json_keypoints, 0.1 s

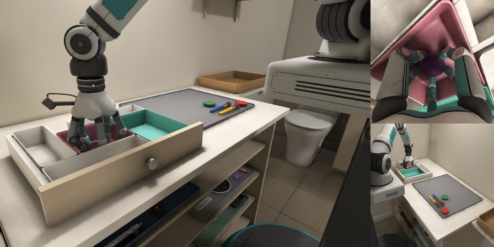R 471 466 827, 0 0 -100, -2 -100 0, 52, tips 0 -34 146, 32 -10 147, 21 28 147, -20 28 146, -33 -10 146. Base. Camera -16 703 1103, 59 -71 -38, -76 -65 4
{"arm": {"points": [470.2, 466.4, 946.7, 471.4, 502.3, 826.7, 469.8, 430.2, 826.8], "thumb": [0.0, -33.5, 146.4], "index": [32.4, -10.4, 146.6], "middle": [20.6, 27.6, 146.5], "ring": [-19.9, 27.8, 146.5], "little": [-32.7, -10.4, 146.5]}, "base": [0.0, 0.0, 0.000]}

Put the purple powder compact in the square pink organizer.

{"arm": {"points": [469.8, 466.2, 945.6, 471.0, 503.0, 825.6, 469.4, 429.0, 825.7], "thumb": [0.0, -34.8, 146.5], "index": [33.8, -10.5, 146.7], "middle": [21.4, 28.5, 146.7], "ring": [-20.3, 29.3, 146.7], "little": [-34.1, -10.4, 146.5]}, "base": [-0.2, 0.0, 0.000]}
